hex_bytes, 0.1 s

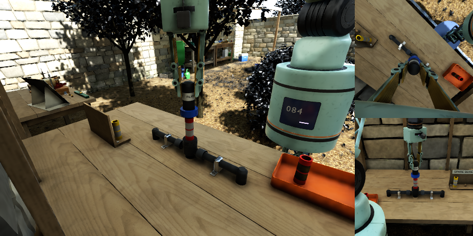R 26 150 548, 0 100 0, 98 0 -17, 40. Camera 411, -2 42 91, 100 5 0

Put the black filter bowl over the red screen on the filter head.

7FF800869800800800D2A
